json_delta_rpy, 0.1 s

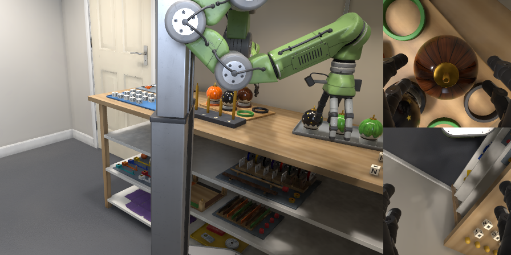R 349 -168 206, 0 0 -100, 0 100 0, 126, tips 18 -74 147, 18 74 147, -18 74 147, -18 -74 147. L 160 718 95, 0 29 -96, 100 1 0, 100, tips 18 58 147, 18 -57 147, -18 -58 147, -18 58 147. Base. Camera 50 -1043 478, -10 94 -33, 99 12 4

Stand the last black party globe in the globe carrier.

{"left": {"position": {"x": 5.8, "y": -14.0, "z": 16.0}, "rotation": {"roll": -0.7, "pitch": -0.2, "yaw": 0.8}, "grip": 0.81}}
